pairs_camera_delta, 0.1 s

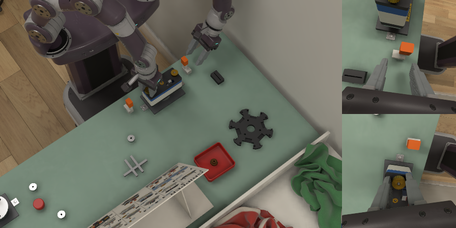R -78 -84 1955, 2 43 90, -83 -50 26, 29. L 86 -207 2066, -41 66 63, -60 -71 36, 46. Base. Camera 1833, -3 -43 -90

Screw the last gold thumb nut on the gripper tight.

R: position x=+0 y=+0 z=+0 rotation rx=-0.5 ry=-13.1 rz=-28.0 | L: position x=+0 y=+0 z=+0 rotation rx=-0.1 ry=+0.1 rz=+0.0 | base forward=+0 left=+0 turn_left=+0.0
